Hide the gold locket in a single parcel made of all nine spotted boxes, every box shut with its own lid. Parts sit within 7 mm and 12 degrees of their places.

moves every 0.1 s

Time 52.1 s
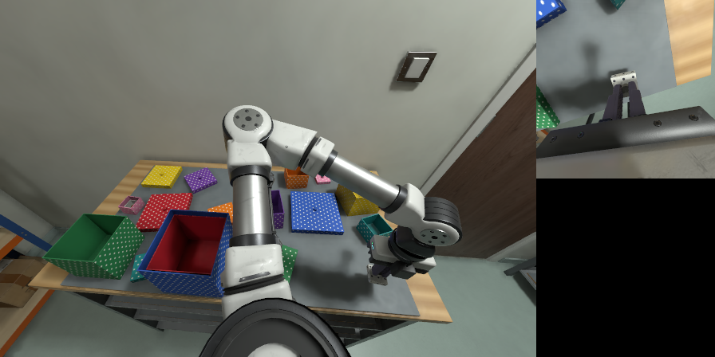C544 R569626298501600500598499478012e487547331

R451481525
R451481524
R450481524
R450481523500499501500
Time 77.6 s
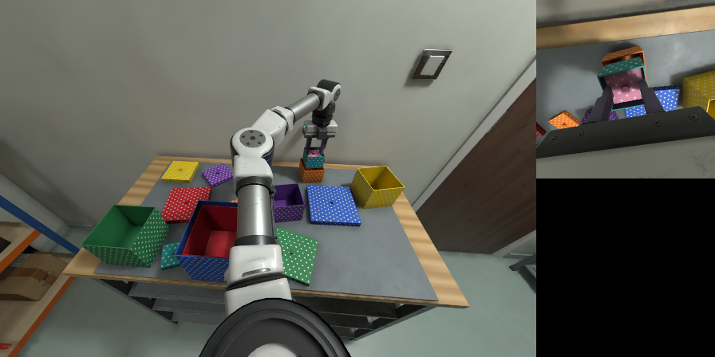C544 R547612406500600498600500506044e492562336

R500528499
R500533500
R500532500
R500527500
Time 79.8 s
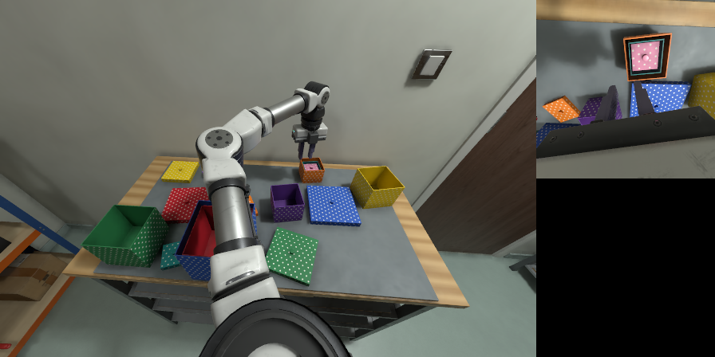C544 R535610396500600499597500523028e476559332

R461488470500481500500
R460489470500480500500
R460489470500480500500
R460489470500480500500
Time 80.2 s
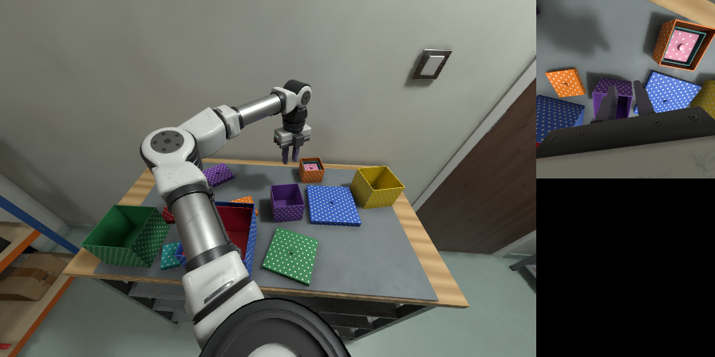C544 R519605384501600499587500548028e457554322

R461489470500480500500
R461489470500480500500e464492468
R460489470499480500500
R460489471499481500500
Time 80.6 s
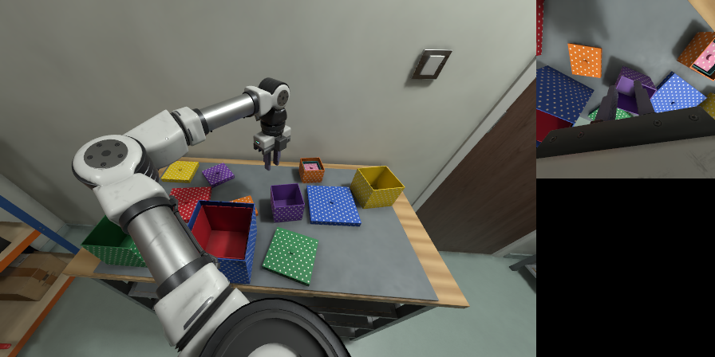C544 R502601371501600500570500571028e442550308

R460489471500481500500
R461488470500480500500
R460488470500480500500
R460489470499481500500
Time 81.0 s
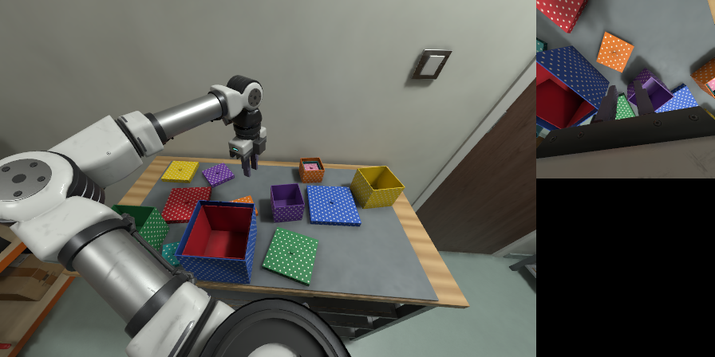C544 R486596359501600500548499588028e430545291

R460490470499481501500
R461492470500481501500
R461494470500480500500
R461496470500480500500
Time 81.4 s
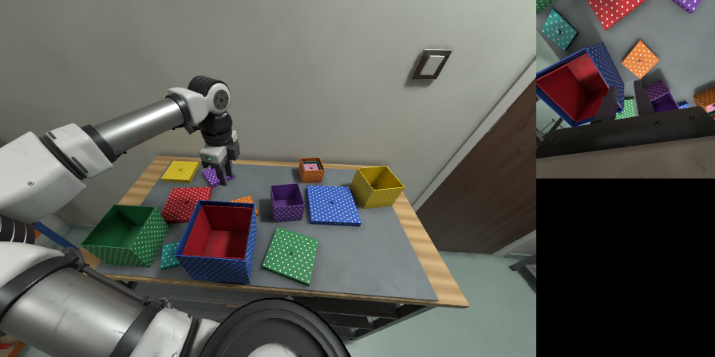C544 R470593347501600500522500598028e423542272

R460498470499481500500e489500455
R461499470499481500500e491502456
R461501470500481500500e494502456
R461506470500481501500e496503456
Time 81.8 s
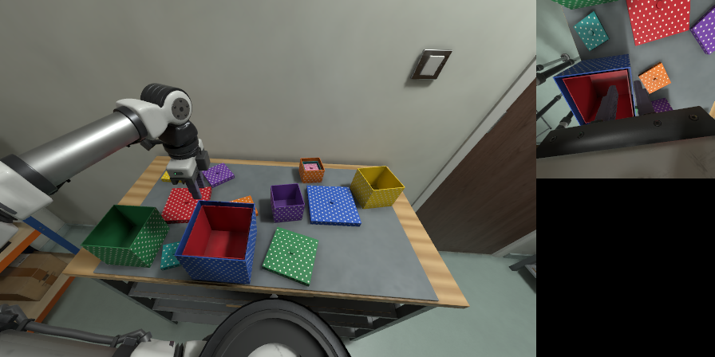C544 R454593334501600500495500600028e419543253

R461513470500481501500
R466527473499484500500
R471540478499488500500
R475548481
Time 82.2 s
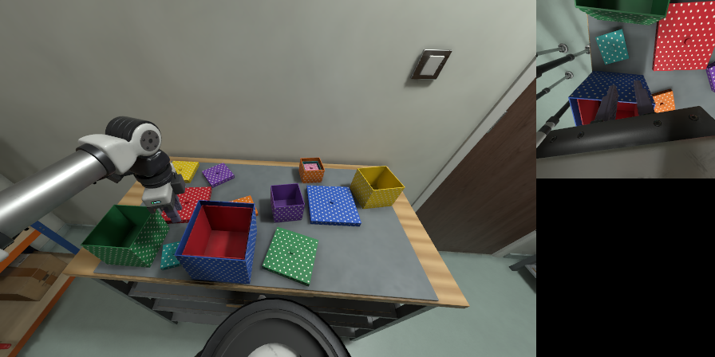C544 R440606324501600500474500597028e418547238

R477550482500498501500
R479548483
R481545485
R485536489500500500500
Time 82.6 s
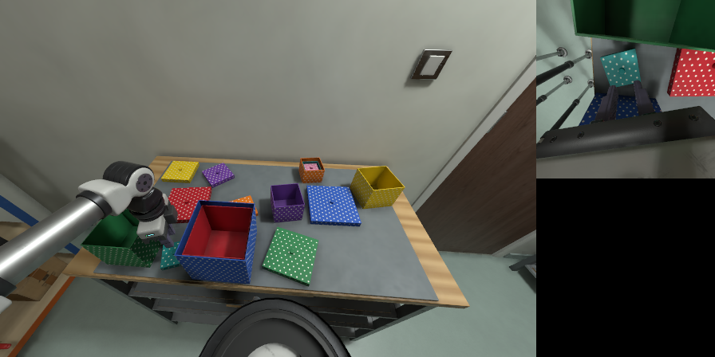C544 R432625317500600500474500596028e416557230

R489526492
R494513496
R498504498
hold
hold
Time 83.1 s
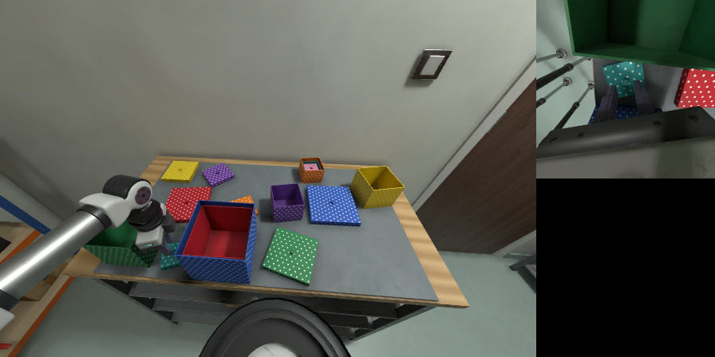C544 R429630316500600500473500596028e416560227

R501507500
R503514500500499500500e498509502
R503519500e497513501
R501518500500500500472
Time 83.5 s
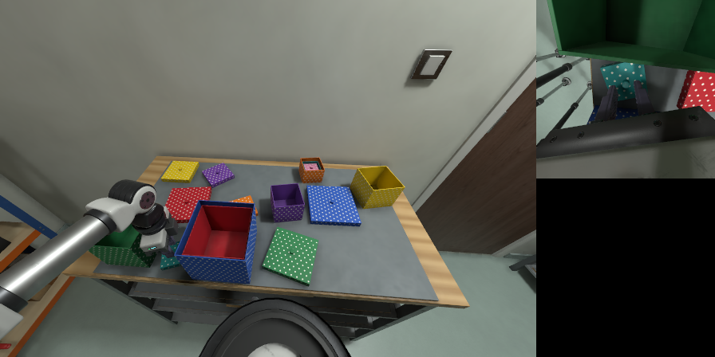C544 R430634316500600500473500596028e415563228

R500512500
R500505500
hold
hold
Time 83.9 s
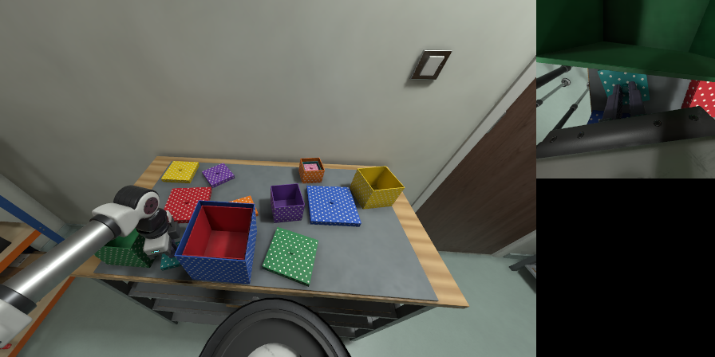C544 R430638316500600500473500596012e415565228

R500501500
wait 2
R500487500
R501471500
R502456501
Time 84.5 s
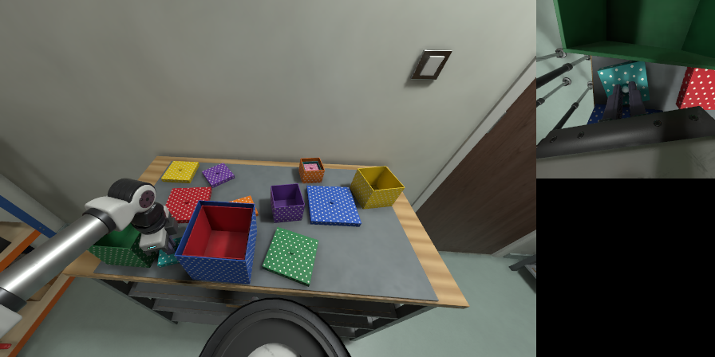C544 R431630316500600500473500596012e415562228

R503448503
R504444504
R505444505
R507444506500501500500e506478506
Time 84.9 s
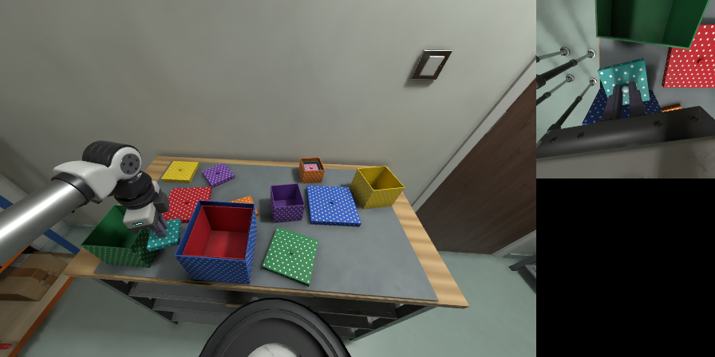C544 R432608318500600500473500596012e418551228

R511446509500504500500
R521457516500510500500
R530469523500515500500
R536485528500518499500
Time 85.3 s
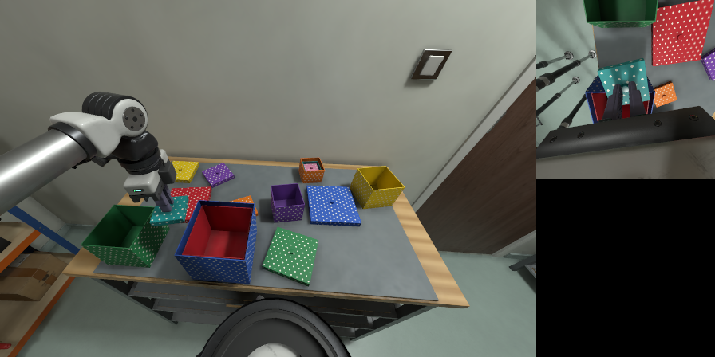C544 R442591325499600500489500599012e419543236

R538494530500519499500
R539500530500520500500
R539501530500520500500
R538501530500519500500
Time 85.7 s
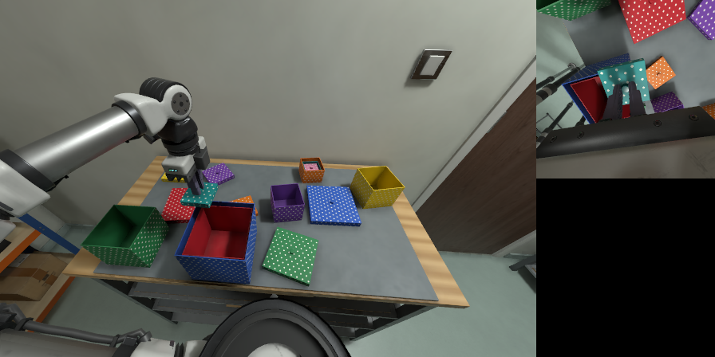C544 R458591337500600499517501599012e419541253

R538500530500519500500
R538500530500519500500
R539501530500519499500
R539503530501519499500
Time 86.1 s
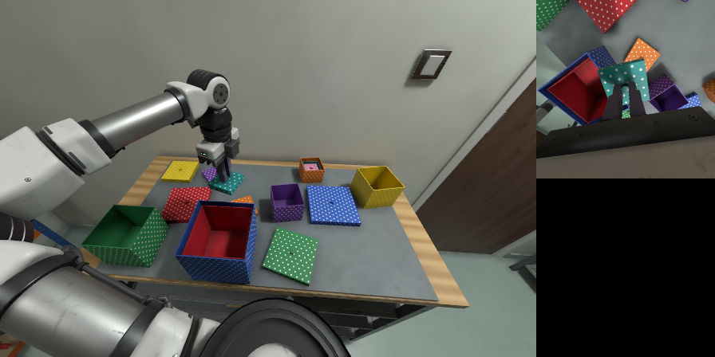C544 R474591349500600499543501590012e423541272

R539504530501519500500
R539506529500519500500e517508545
R538508529500519500500
R538511529500519500500
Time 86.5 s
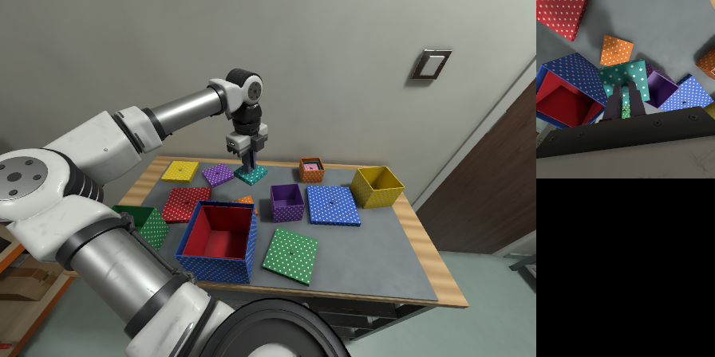C544 R490594361500600499566501575012e431544291

R538512530501519500500
R539513529500519500500
R539513529500519499500
R539512529500519499500
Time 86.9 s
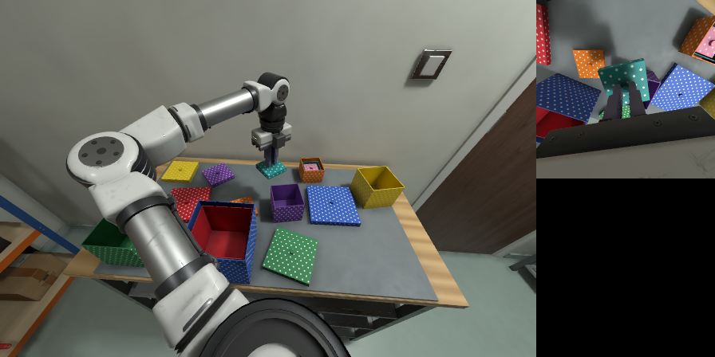C544 R506599373500600499584500555012e442548307

R538512530501519500500
R539512529501519500500
R539513529500519500500
R538512529500519500500
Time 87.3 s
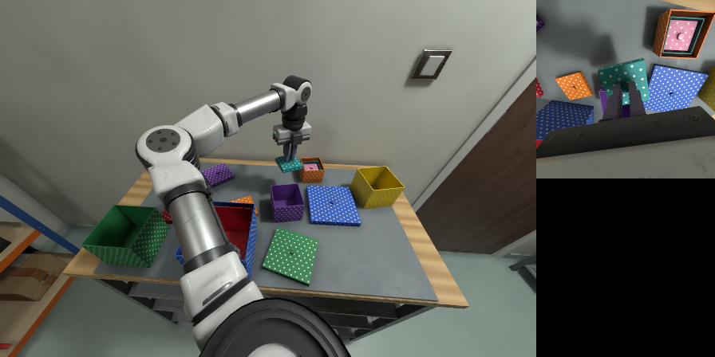C544 R521604385500600499595501530012e456552321

R538513529500519500500
R539513529501517499500
R539514530501515500500
R538516530500509500500
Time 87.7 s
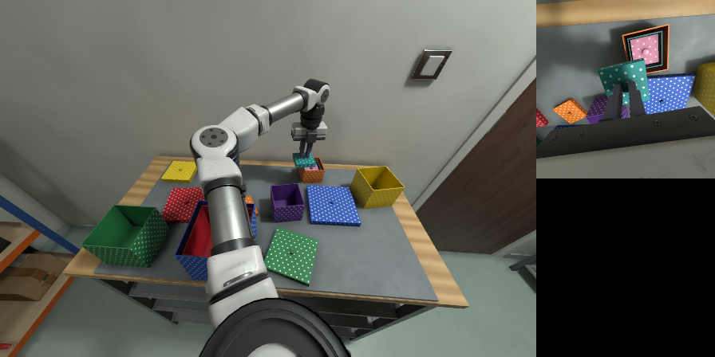C544 R537609398500600499600500507012e474558331

R535520527
R526521519
R515519512
R506512506
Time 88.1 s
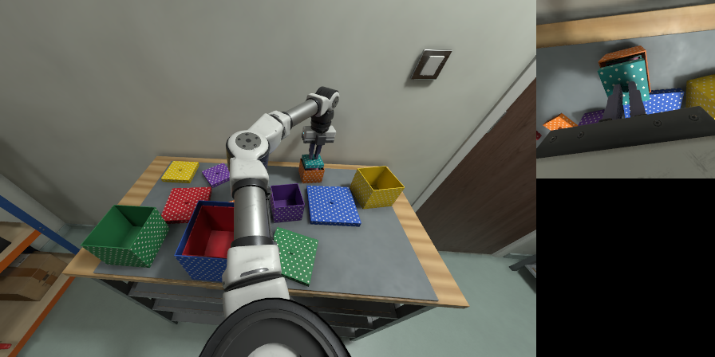C544 R547617405500600499600500506012e490563336

hold
hold
hold
hold
R500501501
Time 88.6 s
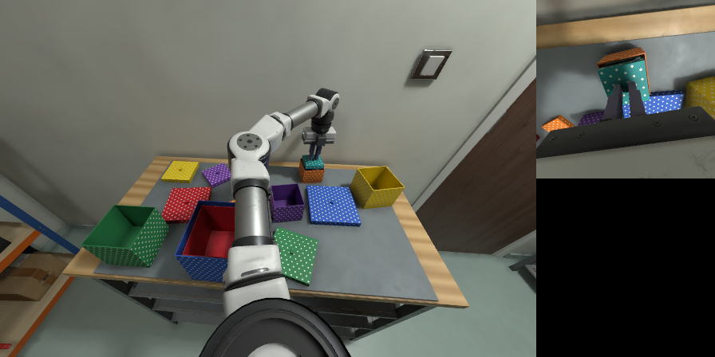C544 R547617405500600500600500507012e490564336

R500503501500501500500
R500509501
R500515500
R500518500
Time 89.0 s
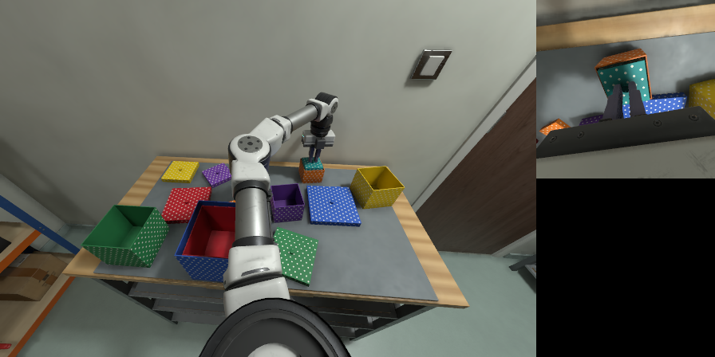C544 R547622405500600500600500506012e490565336

R500517500
R500511500
R500506500500500500540
R500501500500500500540
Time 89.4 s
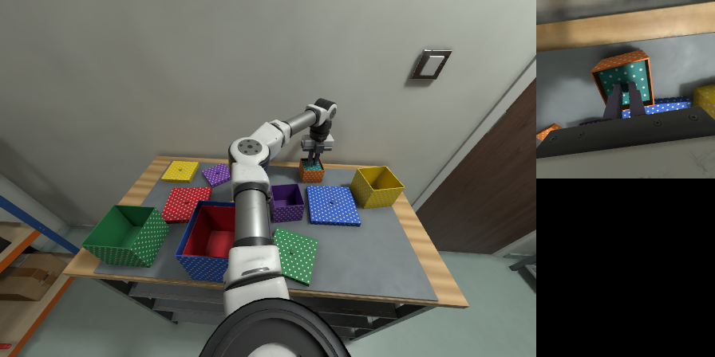C544 R547625406500600500600500506012e490568336

R500500500500500500540
R500500500500500500540
R500500500500500500540
R500500500500500500535
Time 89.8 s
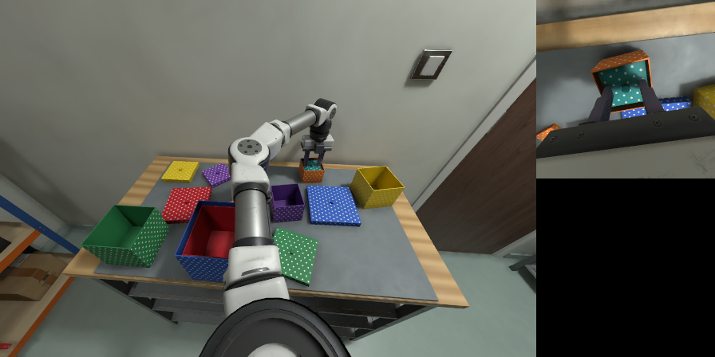C544 R547625406500600500600500506051e490568336

hold
hold
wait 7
R500488499
R499474497
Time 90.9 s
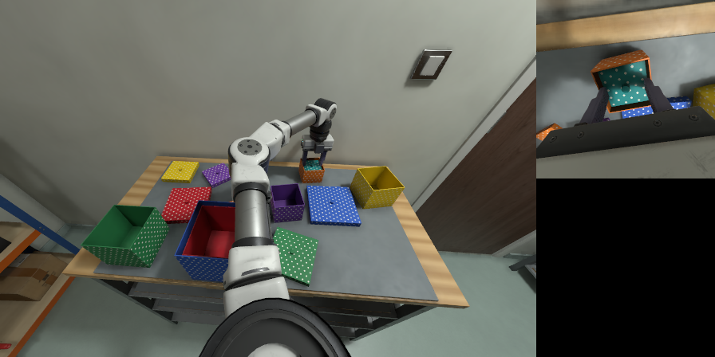C544 R547624405500600499600500506060e490567336

R495460493
R491455487500499500500
R487455481
R483459475500499500500
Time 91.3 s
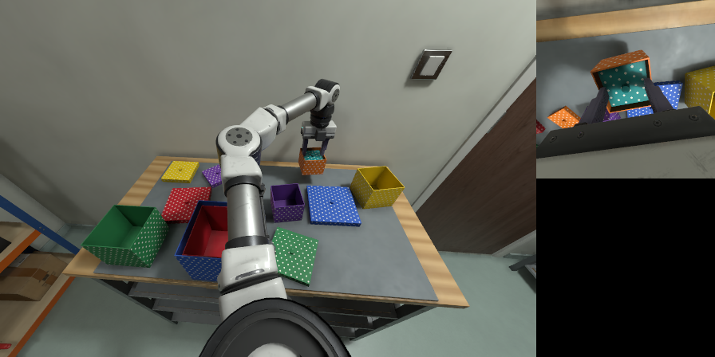C544 R544607400500600500600500507060e484558334

R478469468500499500500
R475479462500499500500e457486482
R472489458500499500500e453492479
R471495456500498500500e453495477
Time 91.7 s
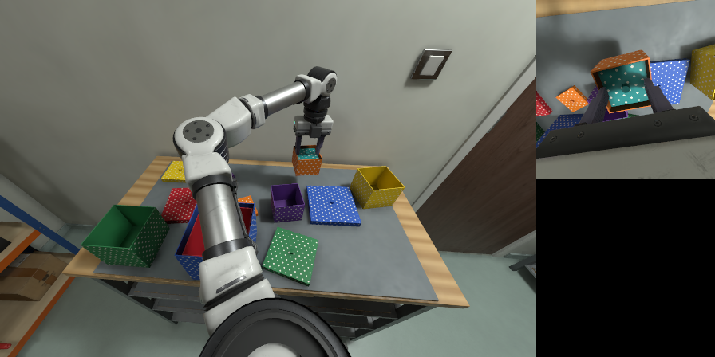C544 R534598385500600500600500508060e467551326

R471498456
R472499456
R473501458499499499500
R475503462
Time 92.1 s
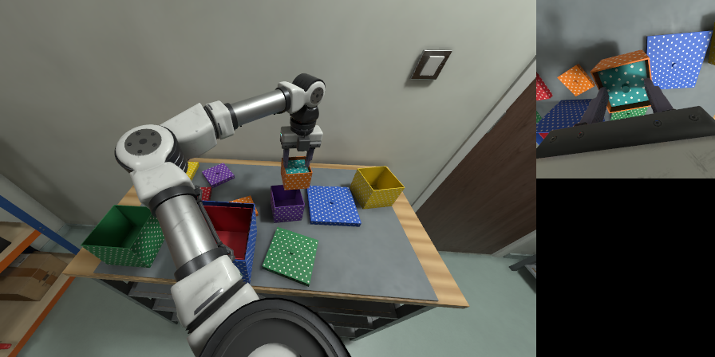C544 R523598367500600500600500510060e450550315

R481505471500499500500
R488507481
R494506490
hold
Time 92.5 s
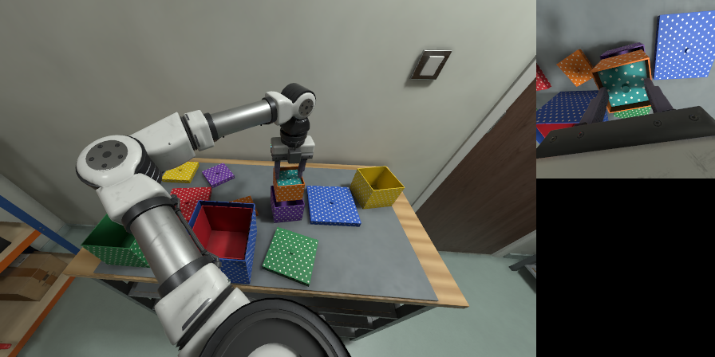C544 R517600359500600501599500511060e442550309

hold
hold
R501504500498500500500
R502510500
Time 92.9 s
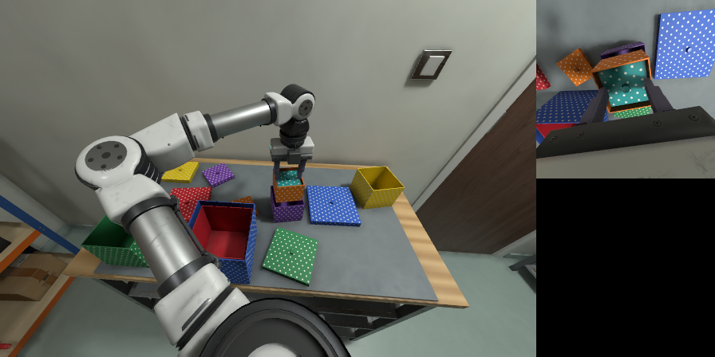C544 R517601358500600500599500511060e442551309

R502517500498500499500
R501522500
R500527500
R500531500
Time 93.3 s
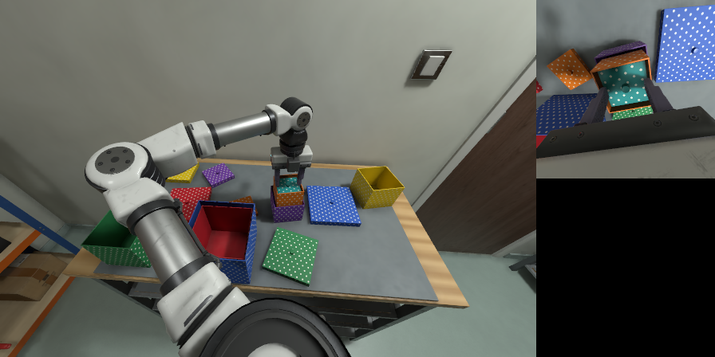C544 R517610358501600498599500511060e442555310

R500532500
R500530500
R500525500
R500519500
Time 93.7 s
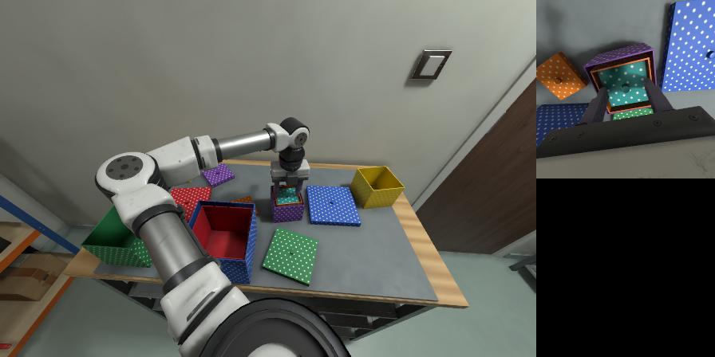C544 R517622359501600498599500511060e441561311

R500511499
R500505500500500500490
R500501500
hold
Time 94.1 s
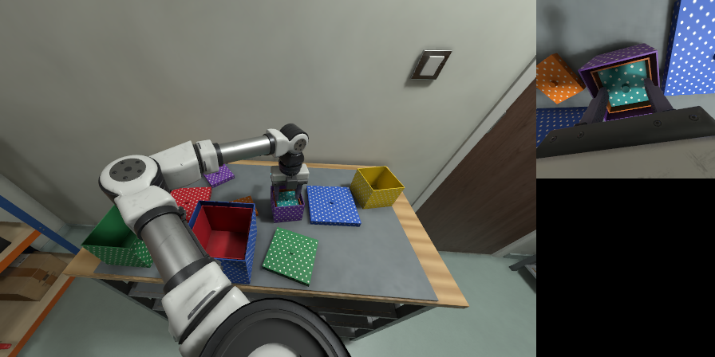C544 R517625359501600498599500511060e441562312

R500499500
hold
hold
hold
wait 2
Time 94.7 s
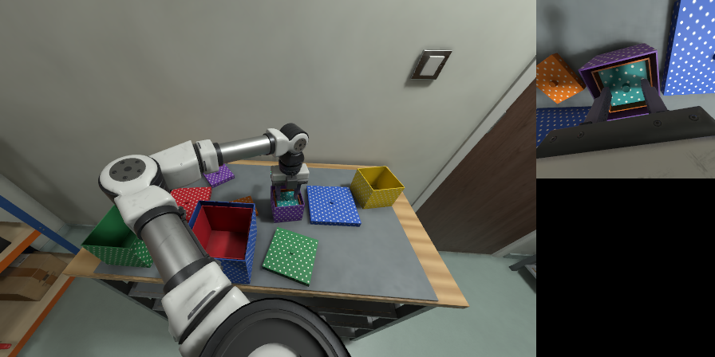C544 R517625358501600498599500511050e441562312

R500488500500500500478
R496476500
R481474501501496500500
R463482500501492500500e480496477
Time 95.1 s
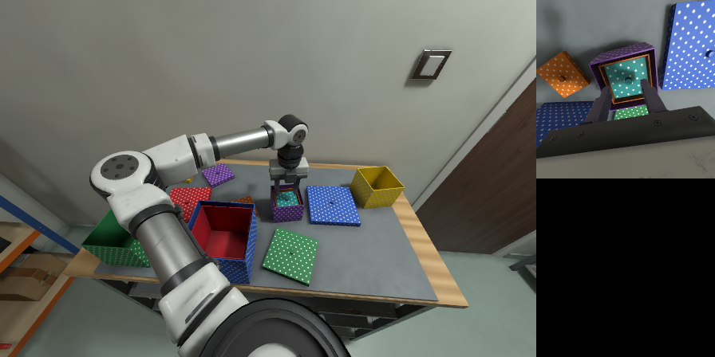C544 R514618359500600498599500513042e439558309

R452492500501490500500e474500470
R449500500500489500500e475501469
R450510500500488501500e477506471
R452518500500489501500e479511473
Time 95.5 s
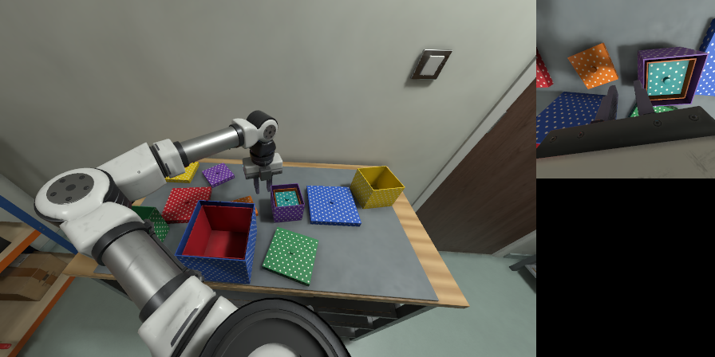C544 R494617359501600499596500528028e429559297

R458526500501491501500e483513477
R466529500501494500500
R476526499500497500500
R484519500
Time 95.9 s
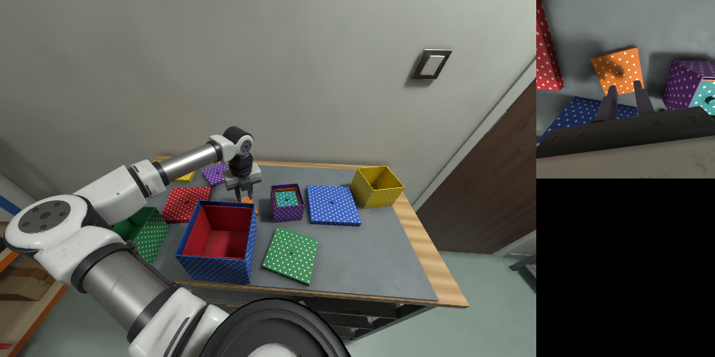C544 R480628359500600500593500537028e423565289

R492510500
hold
hold
hold
R500507500
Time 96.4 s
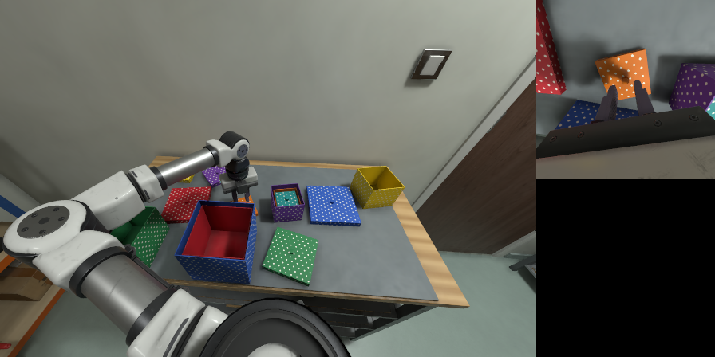C544 R478630359500600500593500537028e422566288

R500513501
R500518500
R500517500500500500472
R500512500
